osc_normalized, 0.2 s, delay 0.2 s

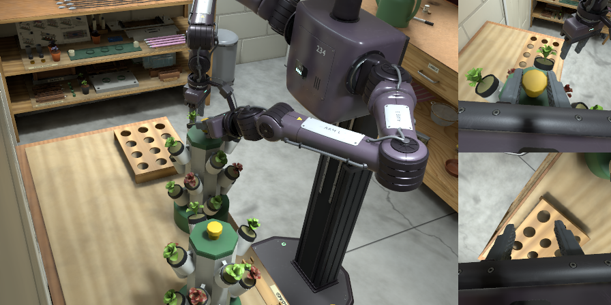R 358 -251 221, 0 0 -100, 74 68 1, 55. L 441 -25 369, 17 -85 -50, -98 -20 0, 32. Base. Camera 951 952 1138, -41 -67 -62, -88 46 8

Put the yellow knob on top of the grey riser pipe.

[0.000, 0.000, 0.000, 0.000, 0.000, 0.000, -0.01, -0.001, -0.003, -0.006, 0.004, 0.007, 0.000, 0.19, 0.000, 0.000, 0.000]
